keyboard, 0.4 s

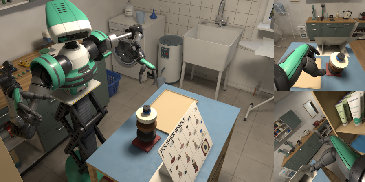R -359 558 684, 95 32 -3, -4 3 -100, 96, tips 15 -12 123, 21 106 124, 4 106 125, -13 107 122, -28 104 102. L 49 740 1122, -13 82 -56, -97 1 23, 40, tips 15 -9 124, 15 -84 125, 7 -43 74, -10 -40 66, -22 -39 60. Base. Camera 1076, -1 58 81, 100 2 0

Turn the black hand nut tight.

esc
